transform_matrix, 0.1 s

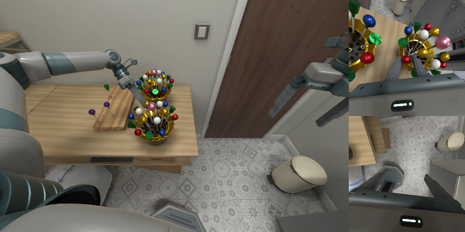R 504 -280 326, 0 0 -100, 0 -100 0, 128. L 575 316 166, -17 -60 -78, -78 -41 48, 40. Base. Camera 131 23 639, 64 19 -75, 28 -96 0
right matrix: 1.000 0.000 0.003 0.504 0.000 -1.000 0.002 -0.280 0.003 -0.002 -1.000 0.326; gripper: 0.128
left matrix: 0.609 -0.776 -0.166 0.575 -0.687 -0.412 -0.598 0.316 0.396 0.478 -0.784 0.166; gripper: 0.040
base: 0.000 0.000 0.000

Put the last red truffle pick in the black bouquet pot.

right matrix: 1.000 0.000 0.004 0.504 0.000 -1.000 0.003 -0.280 0.004 -0.003 -1.000 0.326
left matrix: 0.609 -0.776 -0.166 0.577 -0.688 -0.412 -0.598 0.324 0.395 0.478 -0.784 0.174
